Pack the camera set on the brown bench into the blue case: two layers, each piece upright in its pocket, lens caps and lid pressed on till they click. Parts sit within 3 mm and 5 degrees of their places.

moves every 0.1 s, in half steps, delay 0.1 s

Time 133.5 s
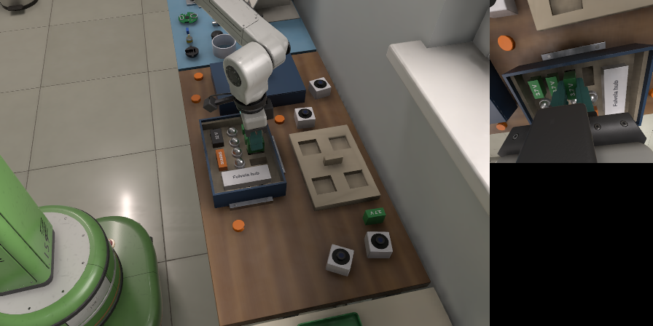C552 R500693421507600501519500402019e451606485

R500510500
R500514500
R500516500
R500514500
R500508500
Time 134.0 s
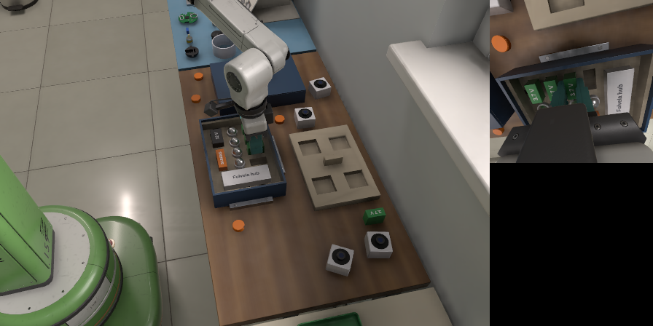C552 R500697421507600502519500402019e451608484

R500504500
hold
hold
R500500500500500500510
R500500500500500500505
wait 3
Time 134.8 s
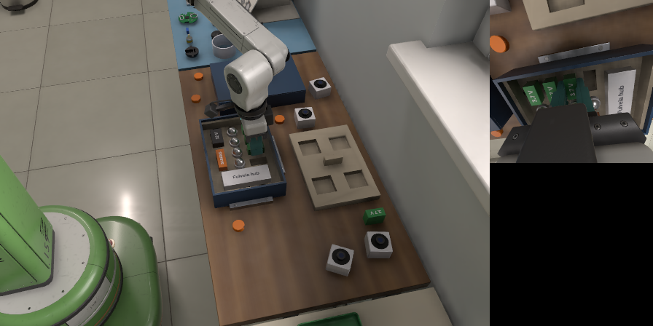C552 R500698421507600501519500402023e451608483

hold
R499494499
R499482499
R503464500
R508448494
R523446483
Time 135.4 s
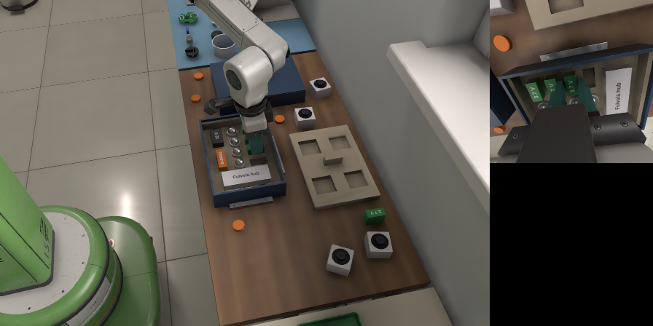C552 R500694421507600501519500402024e451607484

R546460466501500499500
R567474450500502497510e568520467
R577480441
R583484437501502499500
R584488436
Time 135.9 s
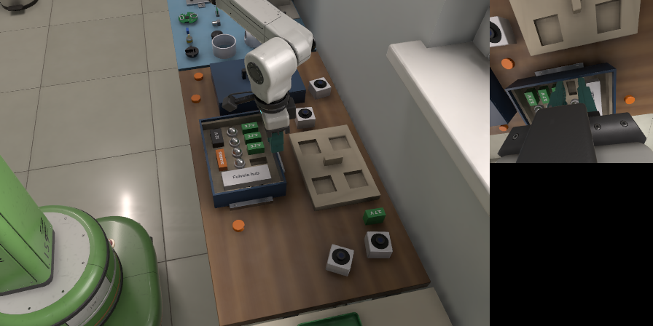C552 R513684411508600501518500402024e464609479

R587494436500500497500
R587500436
R586508437502502491500e573508437
R586512437503502484500e565504440
R586516437503502479500e556504437
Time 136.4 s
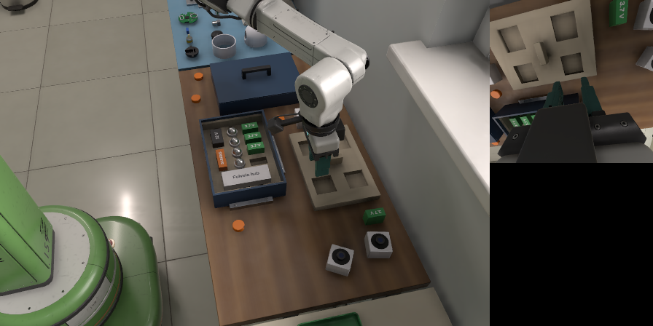C552 R538684393512599503517501401034e488615458

R586520437503502479500e550504435
R579522442504502477500e543502437
R569520449504502477500e534502444
R556520462503502479500e523504456
R540524474502502483500e512504468
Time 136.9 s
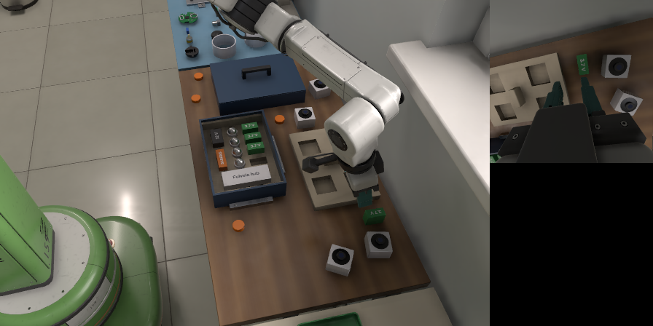C552 R557689378528596506516501401034e497615444

R526522483
R515516492500500497500
R508510497499500501500
hold
hold
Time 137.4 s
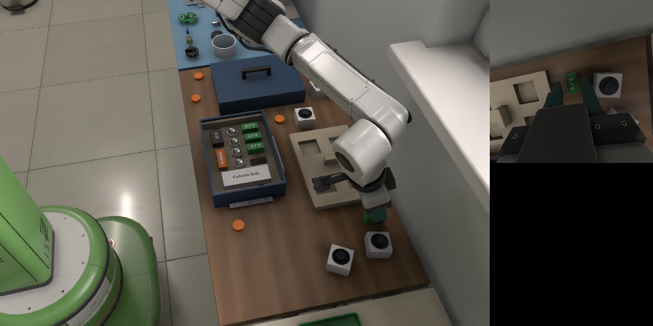C552 R563694374534594506516501401034e500616438

hold
R499508501500500503500
R499518501499500507500
R499522501498500509500
R500522500498500511500
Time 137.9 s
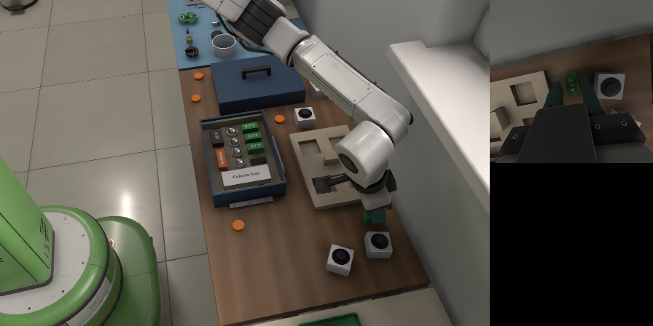C552 R563696374530595506515501401034e500616437

R501518501497500521500
R500510500495500530500
R500502500495500520500
hold
R499500499499500501500
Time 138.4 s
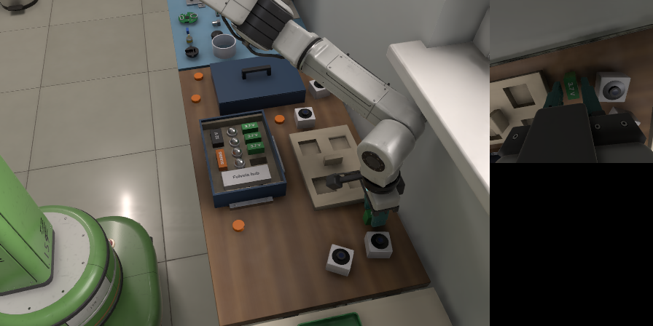C552 R563700374514599503515500401034e503615432

R500500500500500500466
hold
hold
hold
hold
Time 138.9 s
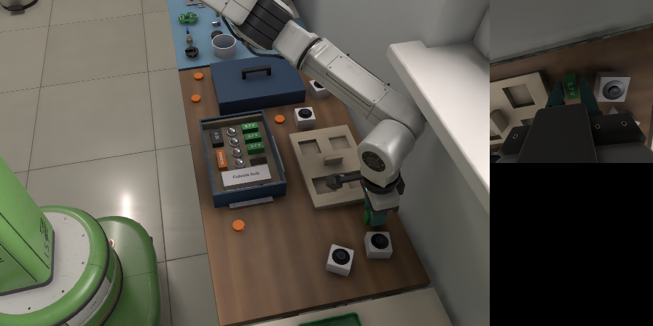C552 R563700374514599503515500401024e503615432

hold
hold
hold
R499492501501500490500
R499486501503500481500
R497482500504500477500e489502525
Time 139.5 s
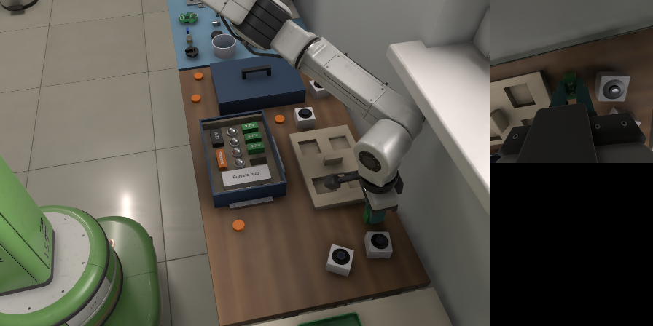C552 R563699374519598503515500401019e502616433

R496480502503500479500
R480462514502498486500
R458446526501498496500
R434448540500498508500e469494564
R416458551498498517500e461494570
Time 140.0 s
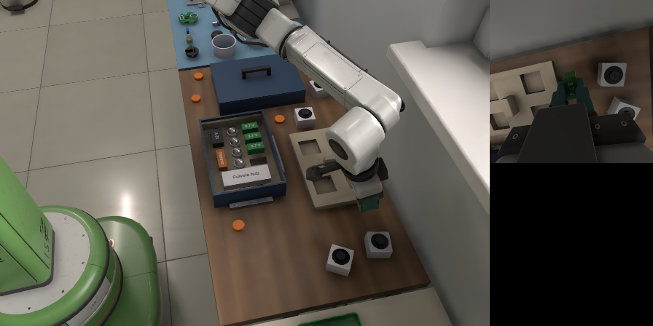C552 R557689378530595505516500401019e497616443

R408466557498498520500e452494572
R406468560498500520500e446494570
R404472559498500517500e441492568
R404478559498498514500e439488568
R403486561e431484567
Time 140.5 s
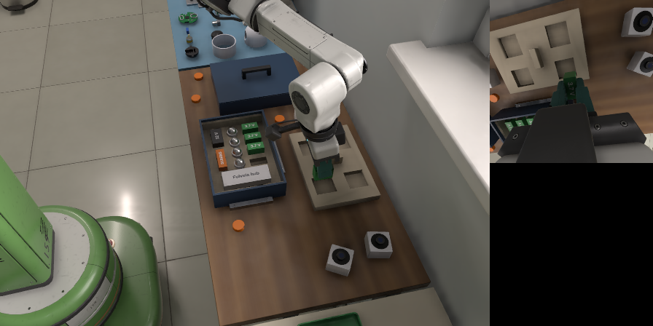C552 R533681393516599503517500401019e484615462

R403494561e424482566
R401504559e420478562
R404514559501498501500e421474558
R419524551
R438536539
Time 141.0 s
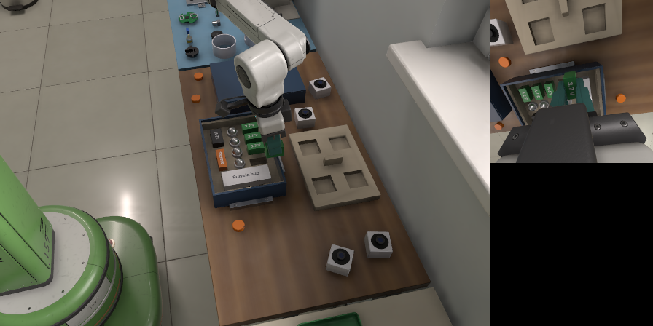C552 R508681409515599503518500402019e464609479

R464544522
R484544509
R496534502
R500520500
R500510500
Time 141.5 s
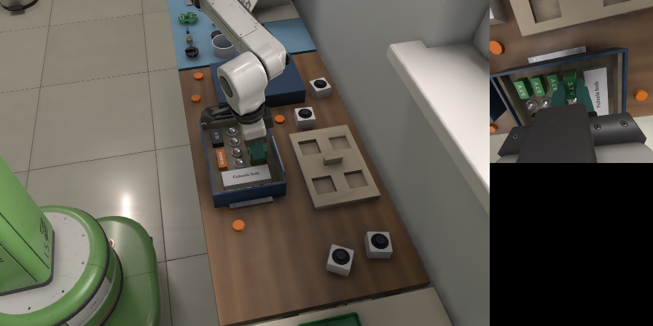C552 R501691413514599503519501402019e456609482

R500502500
hold
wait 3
R500504500500498500500
R501510499
R501512499
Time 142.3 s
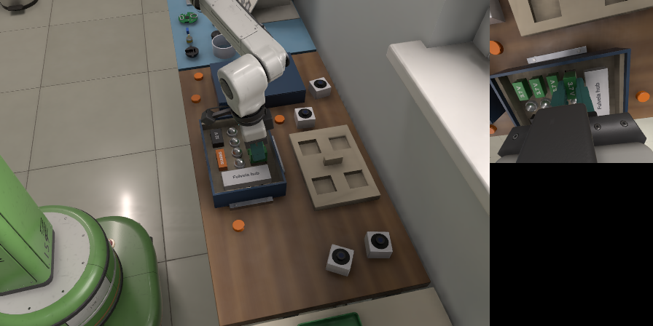C552 R501693413514599503519501402019e456609481

R500512500
R500514500
R500516500
R500514500
R500510500
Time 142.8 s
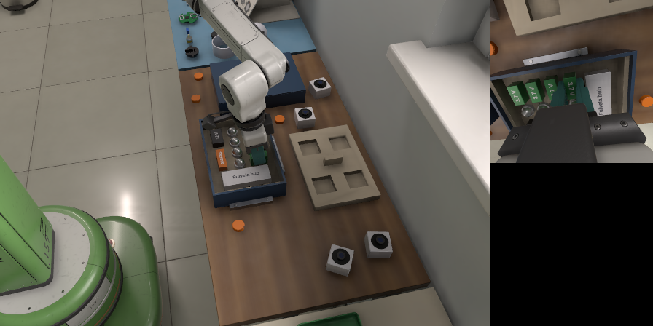C552 R501696413514599503519501402019e455611480

hold
hold
R500500500499500501510
R500500500499500501505
R499500501500500500500
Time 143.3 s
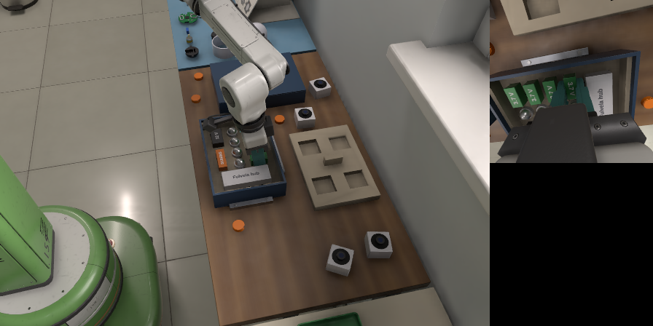C552 R501698413513599503519500402019e455611480

hold
R500500500
R500500500
R499498499
R499488499
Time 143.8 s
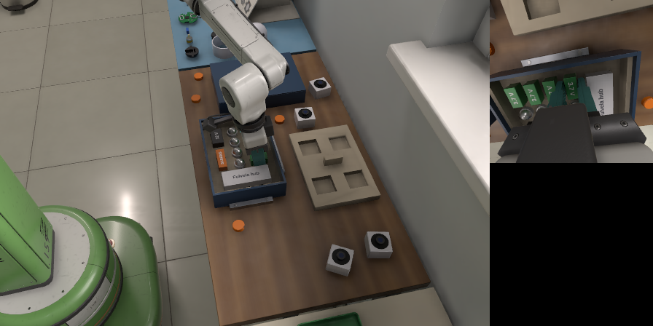C552 R501698413514599503519500402024e455611480

R500474500
R507456501499500501500
R518446500499500504500
R542452498500500506500
R568466496500500506504
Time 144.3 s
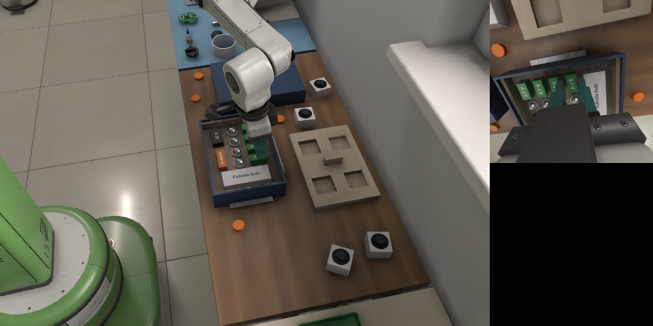C552 R504688413512599502519500402024e457609482

R589480497497500506500
R602490497497500506500e568498475
R605500497499500504500e573498469
R602508497500500503500
R589514497500500497500
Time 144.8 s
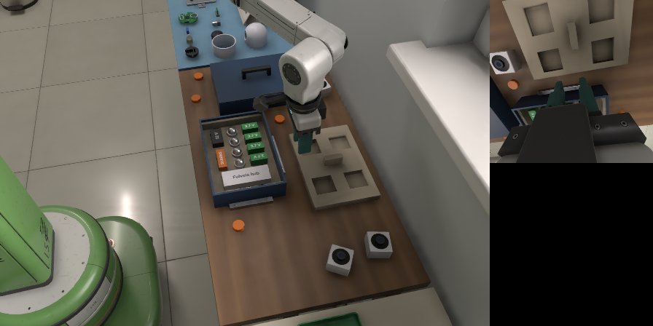C552 R529685412506600502519500402028e473608476

R575518497501500493500
R557522500501500490500
R538524499501500490500
R521520500501502496500
R510514501500500500500
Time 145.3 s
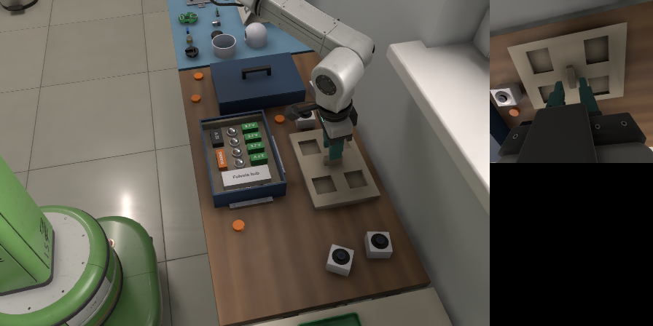C552 R545690411511599502519500402028e482610468

R504506501499500501500
hold
hold
hold
R500512500498500511500
R500524500497500521500
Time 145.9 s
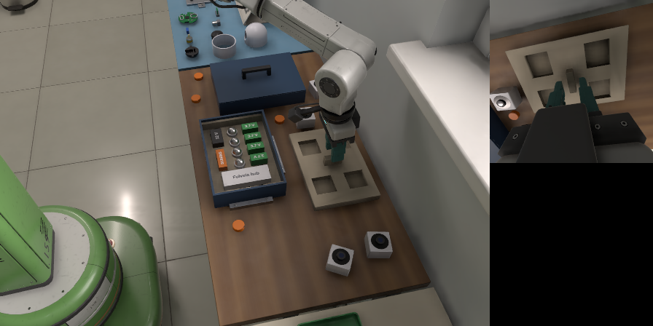C552 R546692412510599502519500402028e483611467

R499530499498500517500e522502479
R499530499
R499524501
R500516500
hold
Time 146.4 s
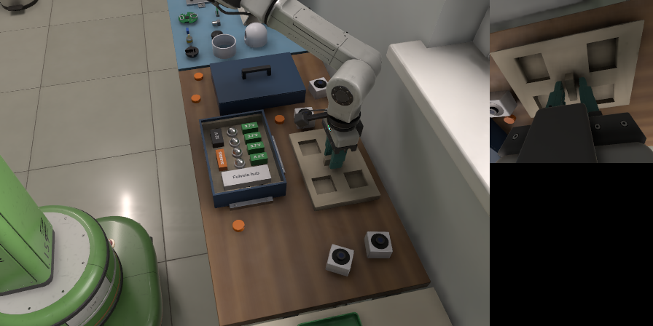C552 R545699412500600500519500402028e487612463

hold
hold
R500500500500500500472
hold
hold
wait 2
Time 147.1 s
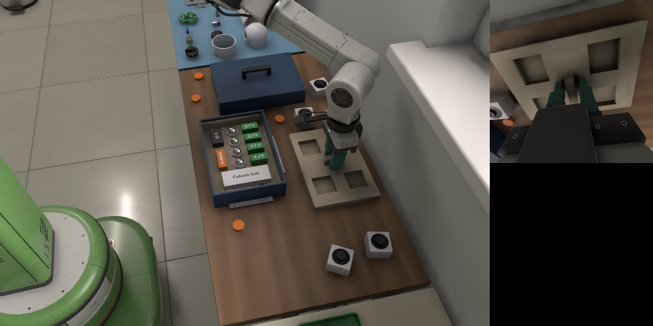C552 R546700412500600500519500402026e487612462

hold
hold
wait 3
R500488500
R500472500500500497500
R500450500503500484500
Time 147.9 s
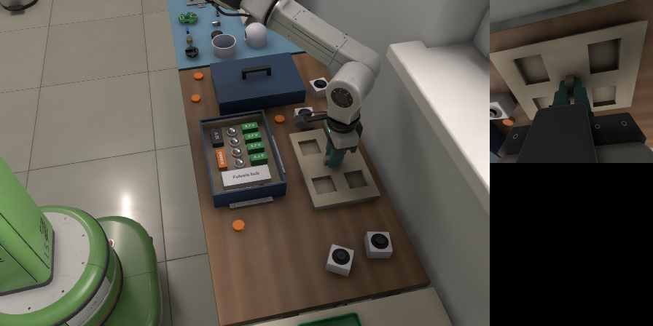C552 R546699412500600500519500402013e487612463

R497432500504500474500
R489430501502500486500e486474536
R475440501499500507500
R449460503497500519500
R424478507497500519500
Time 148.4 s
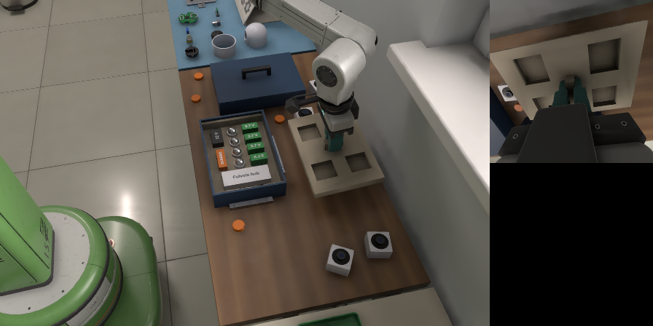C552 R543684412509600502519500402013e483607471

R407488508498500511500
R398492508e441498536
R396494509500500503500e438494536
R396496509e435494533
R396498509e432492531
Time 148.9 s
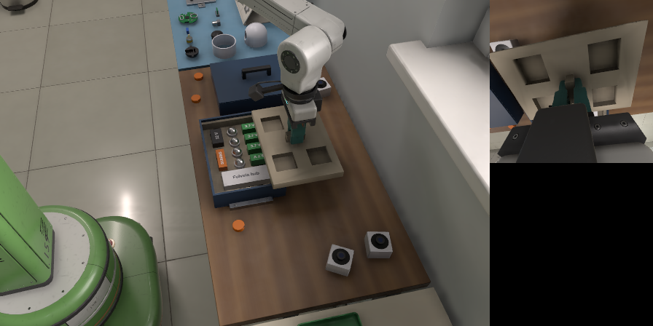C552 R517680414501600500519500402013e466606481

R398498508
R411500506
R428506505
R449516503
R468524503
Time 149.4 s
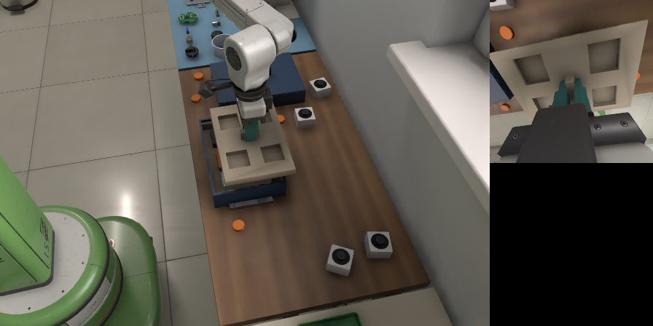C552 R495680416500600500519500402013e453604486

R483522501
R494514500
R499506501
R500502500
R500500500
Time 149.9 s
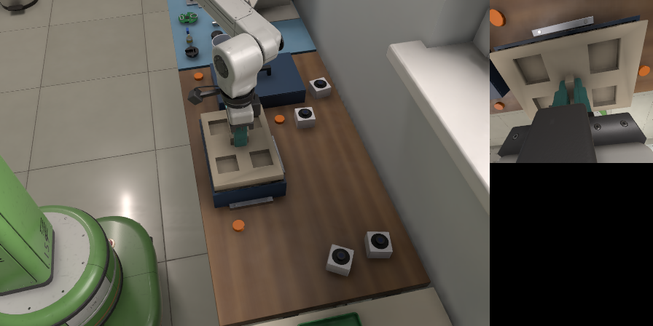C552 R490685416500600500519500402013e450605486

hold
hold
R500504500
R500510500
R500512500
R499510499
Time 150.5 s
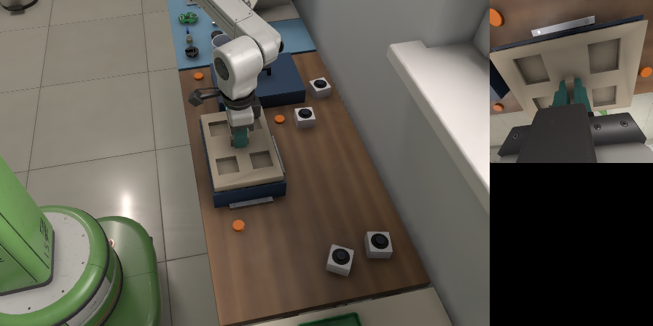C552 R490686416500600500519500402013e450605485

R499510499
R500510500
R500506500
R500502500
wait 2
R500502500500500500510
R500502500500500500505
hold
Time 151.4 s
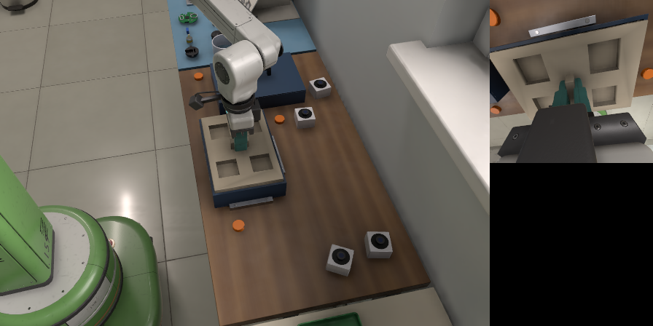C552 R490689416500600500519500402013e450606485

hold
hold
hold
R500492500
R500482500
R503468503
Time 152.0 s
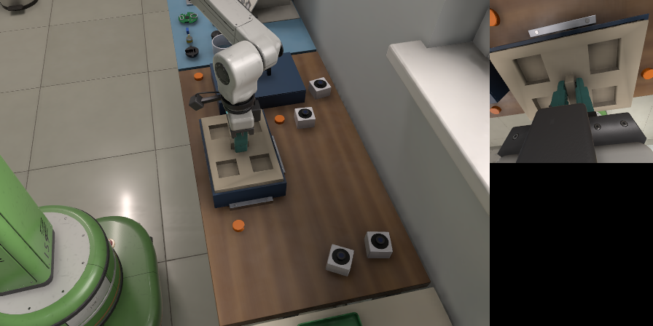C552 R491688416500600500519500402018e450606485

R507454507
R522454517
R543472533500502500500
R562490548500504500540
R574502558500504500540
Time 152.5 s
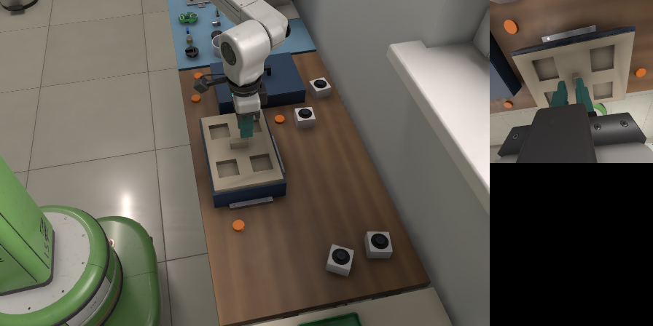C552 R495679420500600500518500402018e452601488

R578510562500504500540
R580520564500504500540
R577526564
R576530562501504499500e534492495
R572528557e535494494
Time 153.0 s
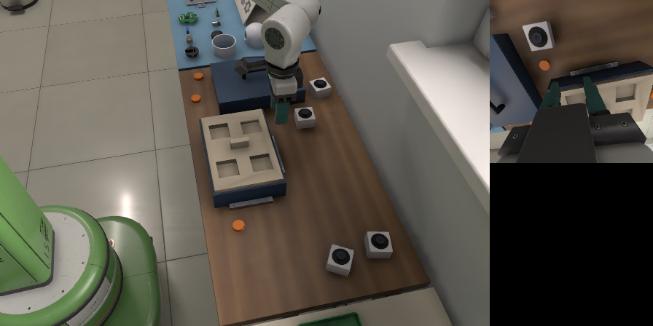C552 R516683436499600500515500401047e459597489

R564524549
R547524537499502499500
R533524527
R521522519501502499500
R512518511
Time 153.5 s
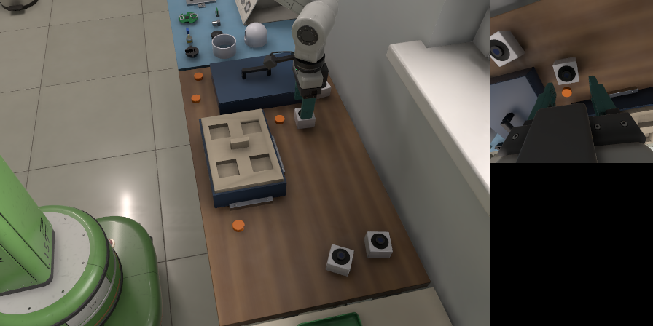C552 R531691449500600500513500401060e466598486

R506510503
R501504501
R500500500
hold
hold
R499512501
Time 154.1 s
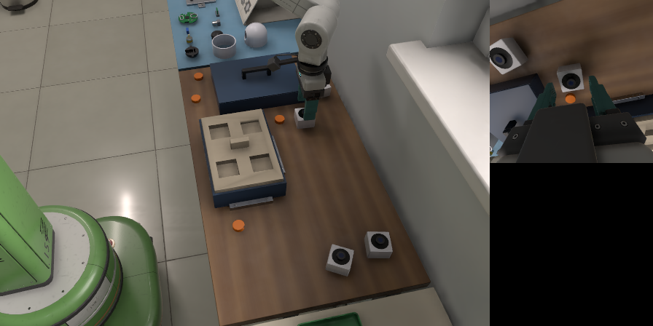C552 R533693450500600500512500401060e467599486

R499524501
R497532500
R500532500
R499526499
R500516500
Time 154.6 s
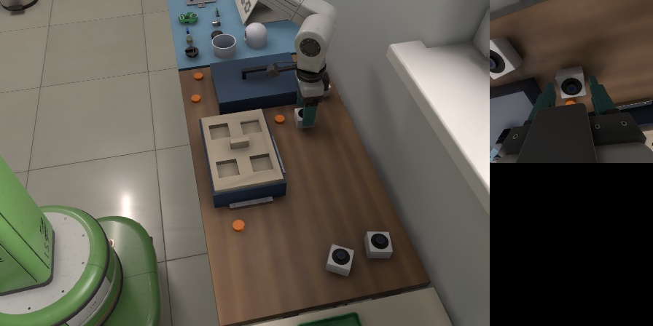C552 R532699450500600500512500401060e467603483

R500508500
hold
hold
R500498500500500500460
R500498500500500500460
R500498500500500500460
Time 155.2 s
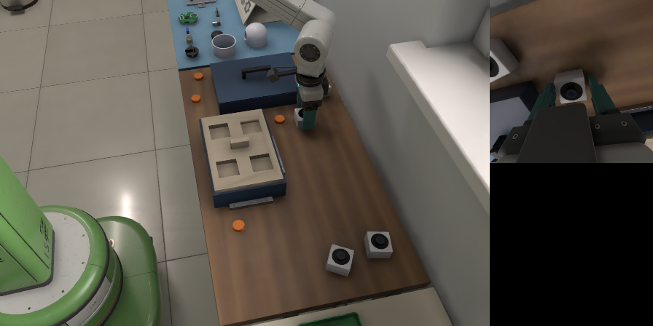C552 R532701450500600500512500401060e467603482

R500500500500500500460
R500500500500500500460
R500500500500500500490
R500500500500500500490
R500500500500500500490
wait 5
R499488499e502488507
